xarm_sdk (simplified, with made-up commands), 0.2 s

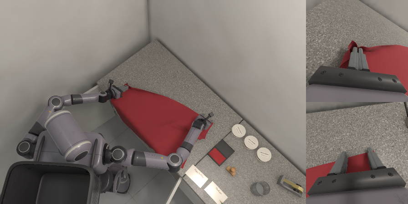R 375 -776 893, 52 -41 -75, -61 -79 1, 56. L 568 -208 911, 61 -62 -50, -59 -77 23, 2. Camera -214 -472 2509, 39 4 -92, 6 -100 -1
right.set_servo_cartesian([374.8, -775.8, 893.3, 179.4, -41.8, -37.5])
right.set_gripper_position(510)
left.set_servo_cartesian([568.3, -208.3, 911.4, 154.7, -56.7, -16.0])
left.set_gripper_position(22)

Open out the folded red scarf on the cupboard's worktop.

right.set_servo_cartesian([374.7, -776.2, 892.4, 179.4, -41.7, -37.5])
left.set_servo_cartesian([568.4, -208.2, 911.3, 154.7, -56.7, -16.1])
left.set_gripper_position(24)
